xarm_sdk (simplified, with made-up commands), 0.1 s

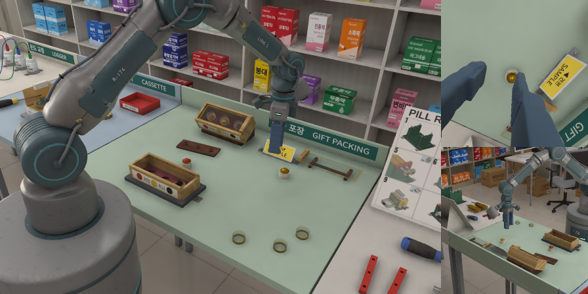R 578 -310 971, -1 1 -100, 98 19 -1, 42. Base. Camera -410 -631 1574, 76 40 -52, 47 -88 2
arm.set_servo_cartesian([577.6, -309.6, 971.0, -179.7, -0.6, 101.2])
arm.set_gripper_position(395)
base.move(0.0, 0.0, 0.0)

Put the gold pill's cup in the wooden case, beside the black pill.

arm.set_servo_cartesian([598.4, -329.3, 946.2, -180.1, -0.6, 105.2])
base.move(0.2, 0.0, 0.0)
